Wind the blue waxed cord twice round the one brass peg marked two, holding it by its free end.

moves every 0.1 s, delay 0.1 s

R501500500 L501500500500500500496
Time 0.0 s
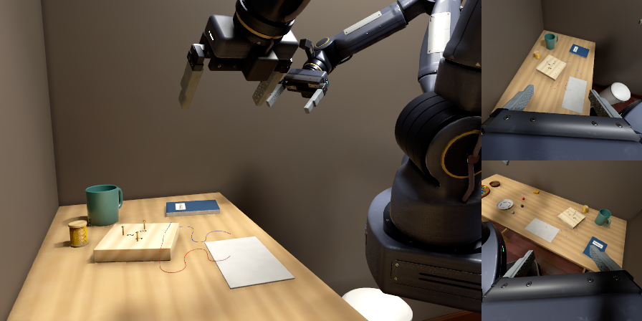C510 R530507496444564448425487565110e629435500 L493502389464567565587498550110e586435357

L501504505499504501500
L501510513497510503489
R500499500 L501517522494517505500
L501523528492522507483
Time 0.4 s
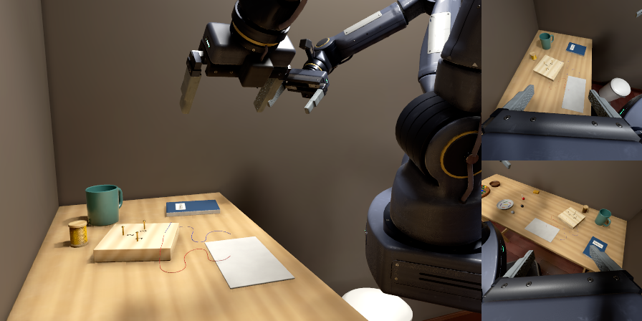C510 R530507496444564448425487565110e629435500 L493505393469568566591502541102e584435357

L502527532491525508500
L502528532491526508493
L502528533491527508500
L501528532491527508492
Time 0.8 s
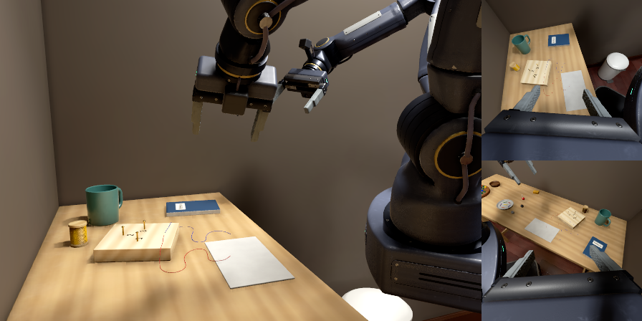C510 R530507496444564448425487565110e629435500 L493517406485574565599515505085e571435356

L501528531491526508500
L502529532491526508493
L501528532491526508500
L501528531491526508493
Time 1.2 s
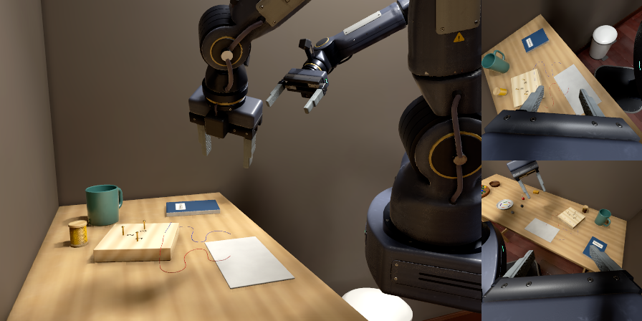C510 R530507496444564448425487565110e629435500 L493529420501582558590524464070e554436359

L501528530491526508500
L500527530491526508493
L500527530491526508500
L500528530491526508493
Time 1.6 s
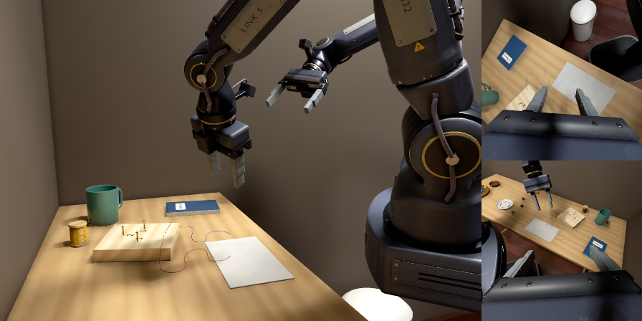C510 R530507496444564448425487565110e629435500 L493542433511589544566526430056e537440367

L499528530491527508500
L499527529491526508494
L499528528491525508500
L499529526492525508496
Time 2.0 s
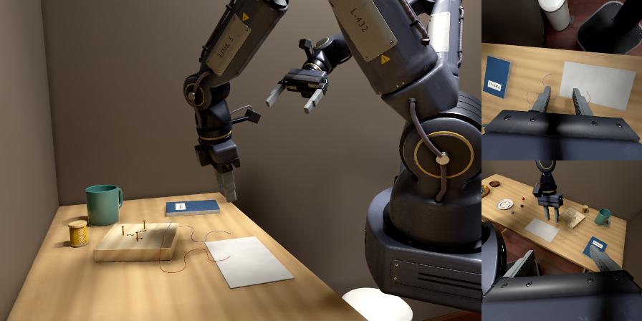C510 R530507496444564448425487565110e629435500 L493554446514596526531521407043e524446382

L498528523492524508500
L498526520493522507497
L498527520493521507500
L498527518493520507500
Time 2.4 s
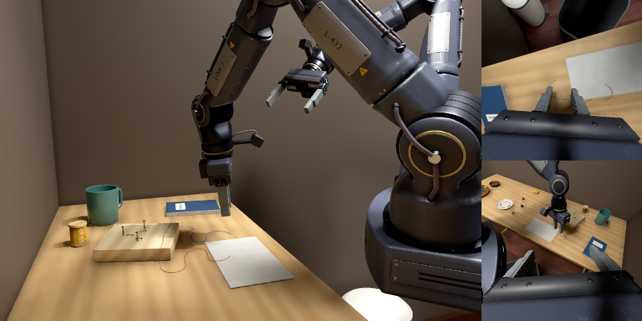C510 R530507496444564448425487565110e629435500 L492566456511599510496511401036e517454399

L499525516494519506500
L499520512495515505500
L499513507497510504500
L500505503499505502497
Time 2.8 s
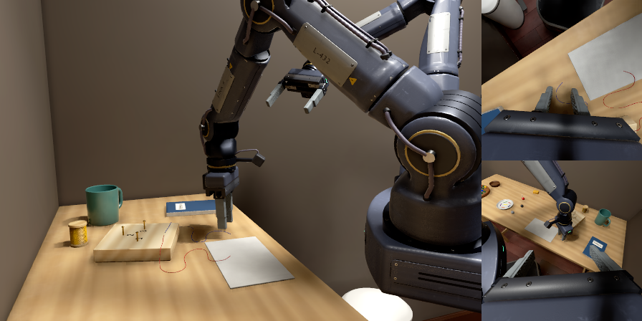C510 R530507496444564448425487565110e629435500 L491576462504600500471501404036e515461412

hold
hold
hold
hold
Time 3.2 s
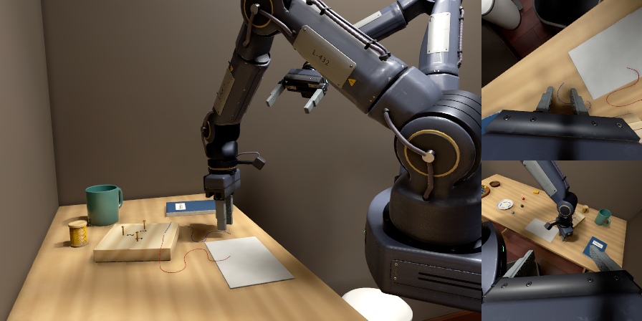C510 R530507496444564448425487565110e629435500 L491576462503600499469500405033e515462414

hold
hold
hold
L501498498
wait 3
L500500500500500500491
L501502500
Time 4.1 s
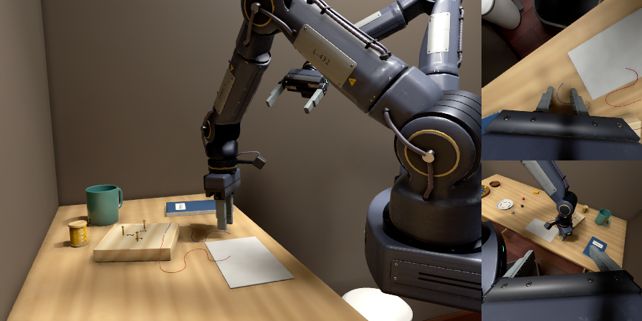C510 R530507496444564448425487565110e629435500 L491576462503600499469500405033e515462414

L502504500
L503505500
L503504500499499500500
L503504500
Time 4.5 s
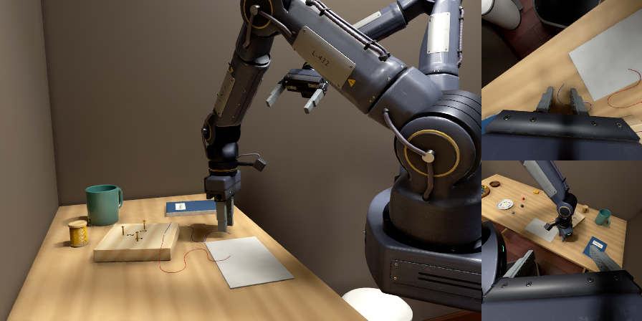C510 R530507496444564448425487565110e629435500 L491578462503600499469500405033e515462415

L502504500500500500500
L502504500
L501504499
L501504499
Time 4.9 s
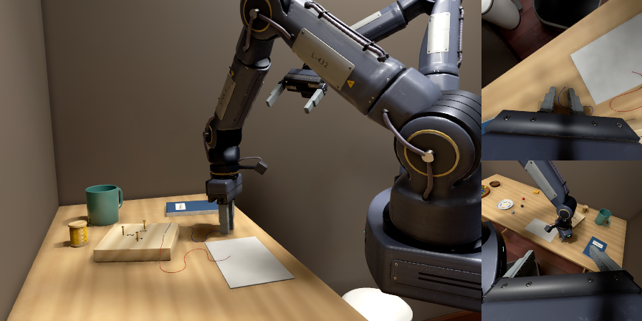C510 R530507496444564448425487565110e629435500 L492580463503600499469500405024e514463416

L500505499
L500499499
hold
hold
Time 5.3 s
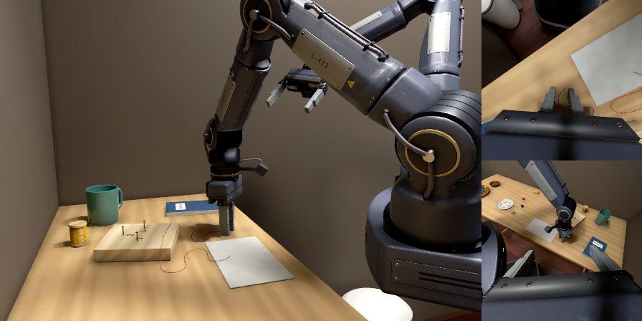C510 R530507496444564448425487565110e629435500 L492580463503600499469500405024e514464416

hold
hold
hold
L501500499
L501501499500500500476
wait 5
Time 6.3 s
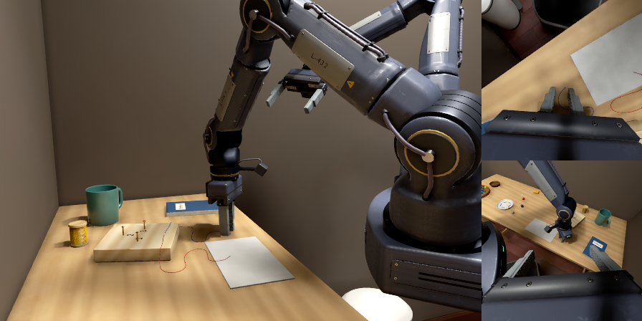C510 R530507496444564448425487565110e629435500 L492580463503600499469500405024e514464416

hold
hold
hold
hold
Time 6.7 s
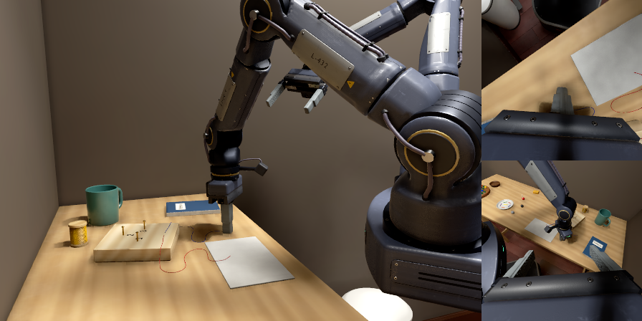C510 R530507496444564448425487565110e629435500 L492580463503600499469500405000e514464416

hold
hold
L496489500502494499500
L491477502505487498500
L487465504507481497500
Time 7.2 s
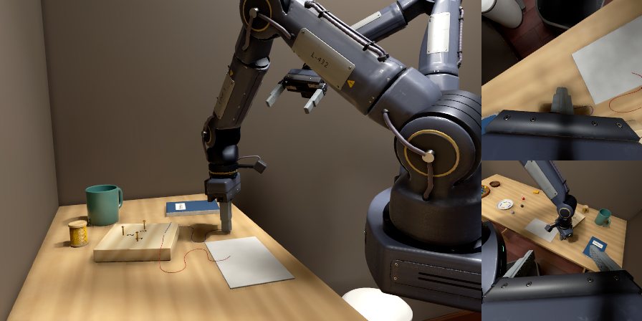C510 R530507496444564448425487565110e629435500 L491577463504600501475502403000e514463415

L485459505507478495500
L483454506508477495500
L482454506509476495500
L481454506509476495500
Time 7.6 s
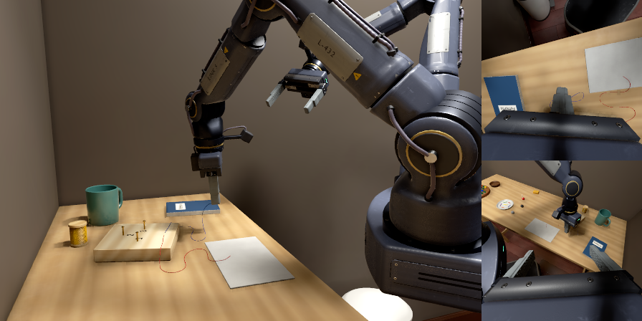C510 R530507496444564448425487565110e629435500 L484560466508599514507513401000e516457407

L480455506509476495500
L478458506509475495500
L475463507509474495500
L472469508509474495500
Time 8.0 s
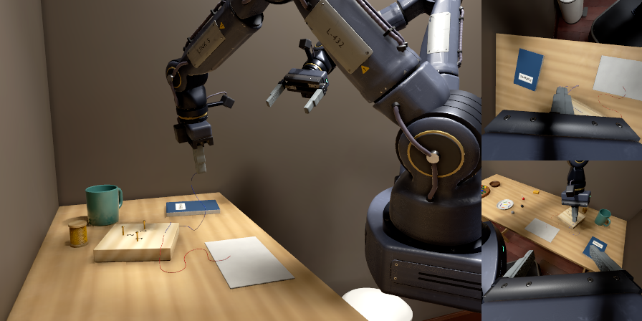C510 R530507496444564448425487565110e629435500 L475542468508595529542524413000e518452399

L470474508509473494500
L469478508509473494500
L467479508510473495500
L466480508510473495500
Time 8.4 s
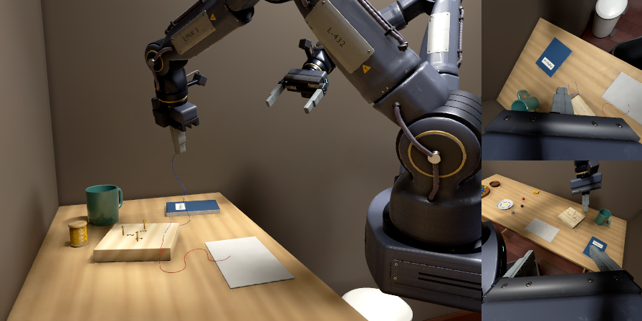C510 R530507496444564448425487565110e629435500 L462531472501590543575528440000e518453398

L467482506510473495500
L471487505510473495500
L477494502509473495500
L483506497509473495500
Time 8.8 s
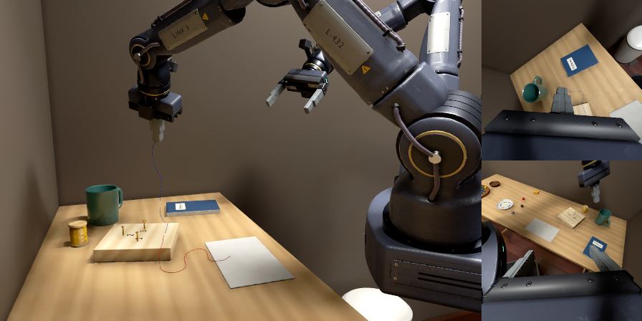C510 R530507496444564448425487565110e629435500 L449526475488584554593527477000e516454399

L490519491510473496500
L498531485509474496500
L505538481508476495500
L509541480508477495500
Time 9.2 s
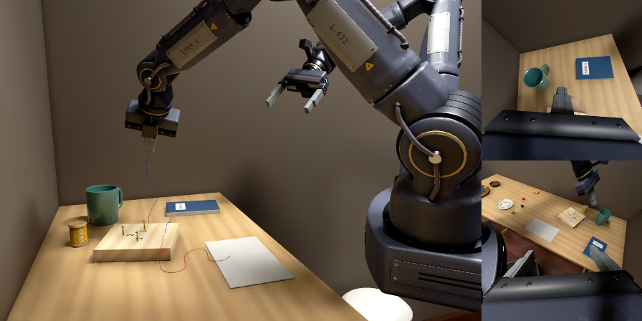C510 R530507496444564448425487565110e629435500 L445535471473578557596521518000e517453397

L509541479508477496500
L509538476508478496500
L509535473507479496500
L509532471507480496500
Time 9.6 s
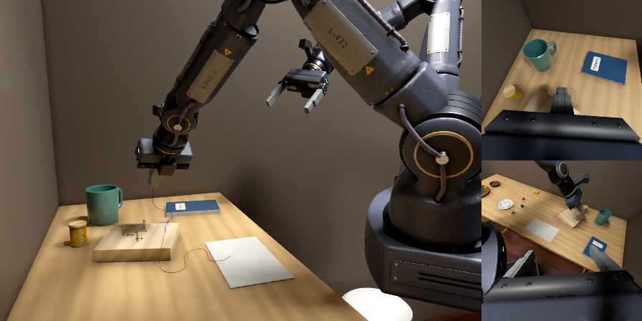C510 R530507496444564448425487565110e629435500 L449552461459573554586510550000e514454391

L510529470506481497500
L508523473505484497500e485518470
L506516481504489498500e490514480
L503509489503494499500
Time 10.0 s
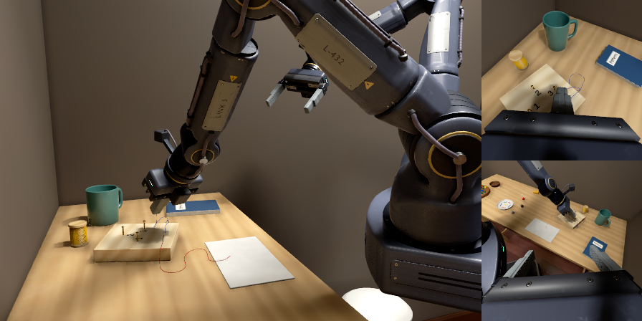C510 R530507496444564448425487565110e629435500 L452563450450571549571501571000e507462378

L502503496
hold
hold
L493504494
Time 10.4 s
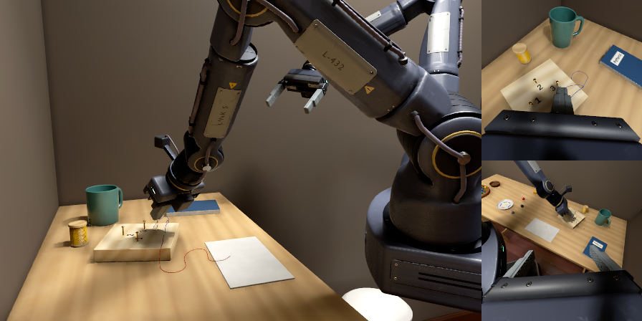C510 R530507496444564448425487565110e629435500 L452565448448571548568500573000e506464374

L485508488
L480509485
L481506486
L484504486499501501500
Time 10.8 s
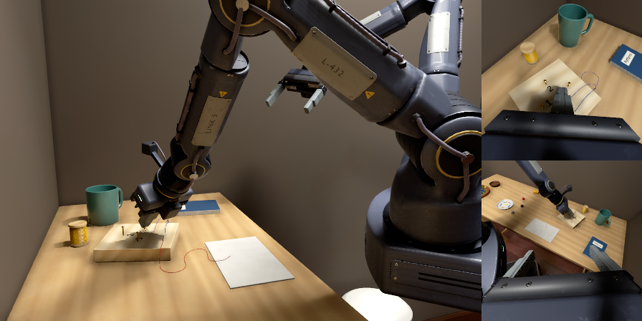C510 R530507496444564448425487565110e629435500 L446568444449571548568500573000e504467372

L485502484
L485501483500500500500
L484500484
L483499490
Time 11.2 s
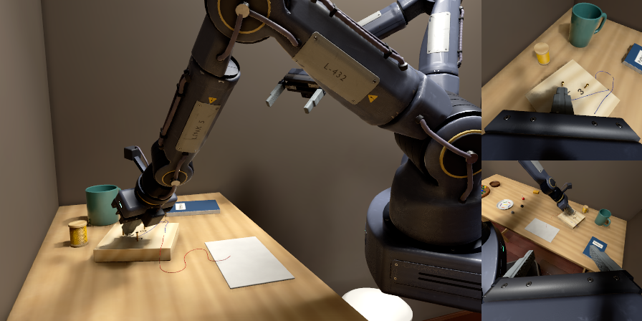C510 R530507496444564448425487565110e629435500 L439569437449571548569500573000e503470368

L481499498
L481499506
L482498512
L486499516
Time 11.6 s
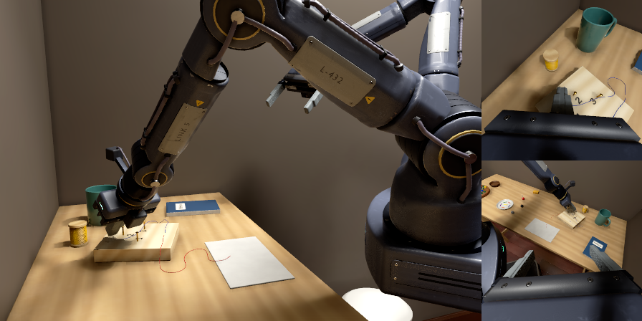C510 R530507496444564448425487565110e629435500 L431569437449571548569500573000e501472370

L490499519
L497499520
L506499520
L513499517
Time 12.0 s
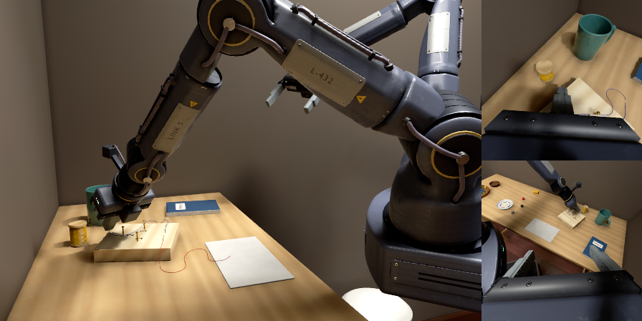C510 R530507496444564448425487565110e629435500 L427569446449571548569500573000e500473379

L517499514
L520499507
L521499499
L520499491
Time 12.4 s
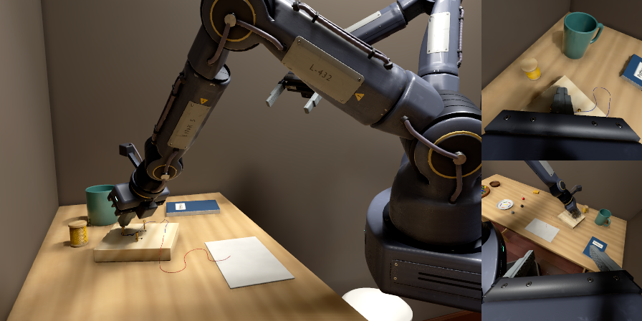C510 R530507496444564448425487565110e629435500 L435569450448571548568500573000e501471382

L519499487
L515499483
L510499481
L501499479
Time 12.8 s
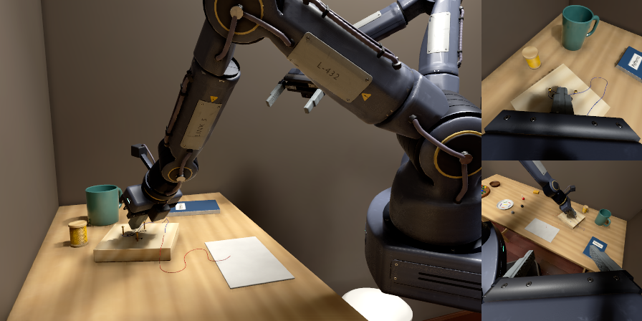C510 R530507496444564448425487565110e629435500 L441569444448571548568500573000e502469375

L493499480
L487500482
L484500486
L481500494
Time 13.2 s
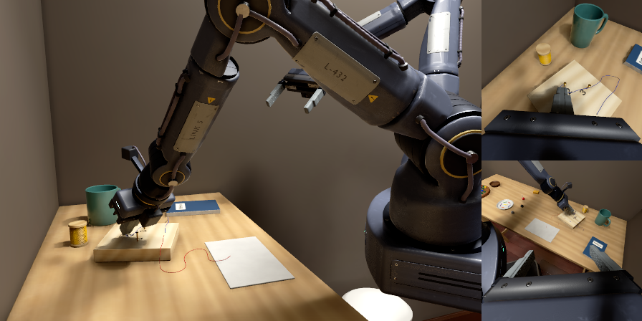C510 R530507496444564448425487565110e629435500 L438569436448571548569500573000e503470368

L481499503
L482499510
L484499514
L488499518
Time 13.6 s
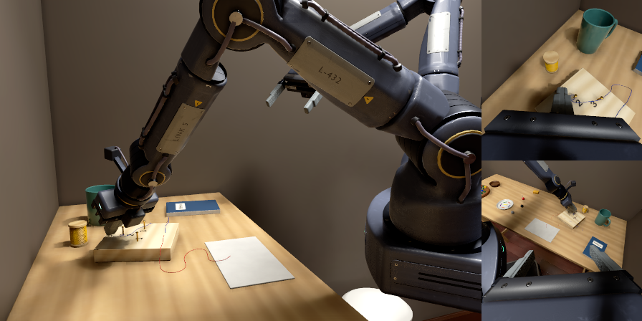C510 R530507496444564448425487565110e629435500 L430570438449571548569500573000e501472371

L493498520
L502499520
L510499518
L516499515
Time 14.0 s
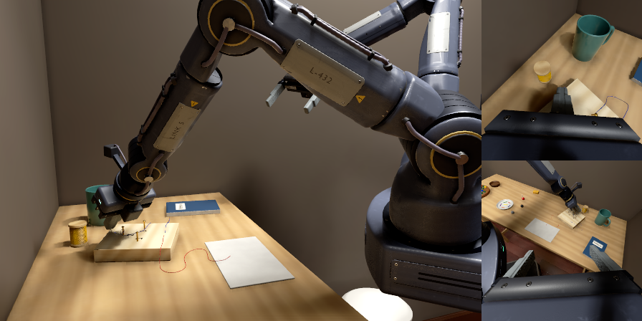C510 R530507496444564448425487565110e629435500 L428569447449571548569500573000e500473381

L519499511
L521499503
L521499495
L520499488
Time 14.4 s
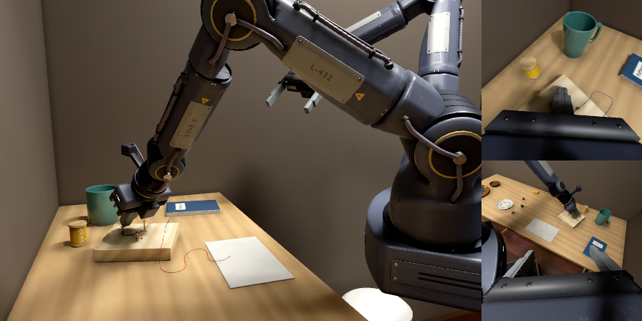C510 R530507496444564448425487565110e629435500 L436569450449571548569500573000e501471382

L517499484e504496482
L512499481e504497481
L506500480e503500481
L497499479
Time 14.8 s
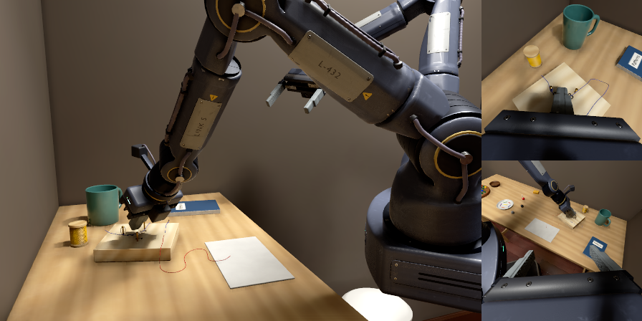C510 R530507496444564448425487565110e629435500 L442569443448571548568501573000e502469374

L490499480
L487497479
L487496477
L487494475
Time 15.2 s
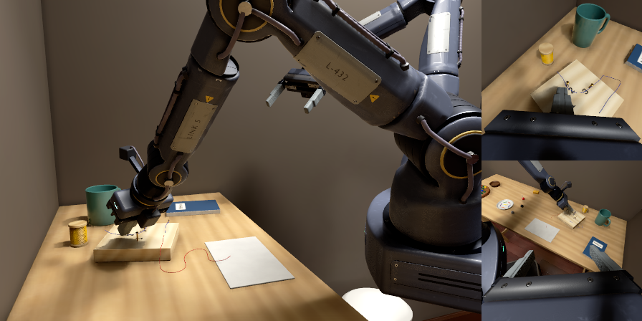C510 R530507496444564448425487565110e629435500 L438569435449571548569500573000e503470367

L488492474
L491490472
L492489470
L493487468
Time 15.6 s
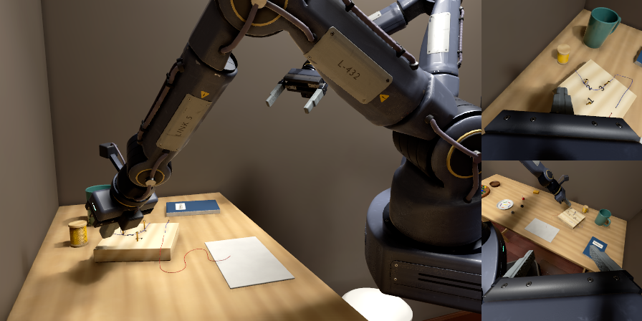C510 R530507496444564448425487565110e629435500 L433566423449571548569500573000e505470360

L493487469
L494487470
L495489474
L496491480
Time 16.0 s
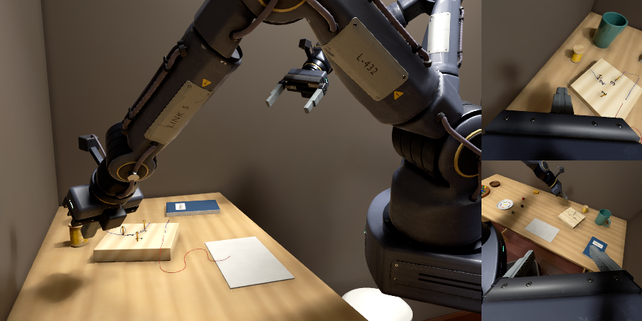C510 R530507496444564448425487565110e629435500 L430561410449571548569500573000e510468353

L497493487
L499496494
hold
hold
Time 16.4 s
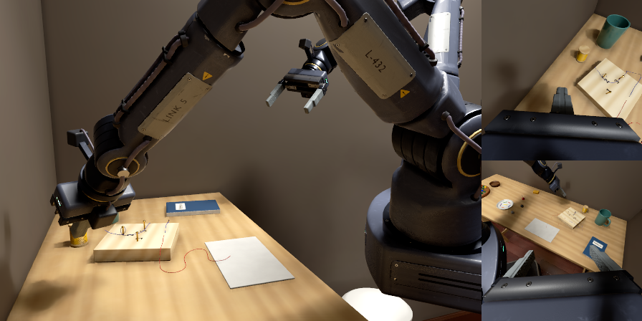C510 R530507496444564448425487565110e629435500 L428559406449571548569500573000e512467350

hold
hold
L502500501
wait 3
L501500507498498497510
L501501515496496493511
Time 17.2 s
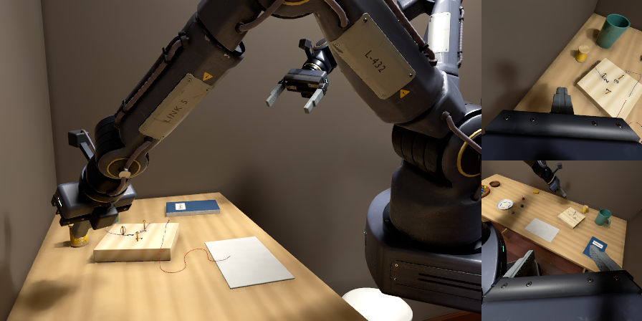C510 R530507496444564448425487565110e629435500 L428559406449571548569500573000e512467350

L500501524493494489500
L500502526492492487518e493485567
L500501529491491486500e495491569
L500502528490491486507
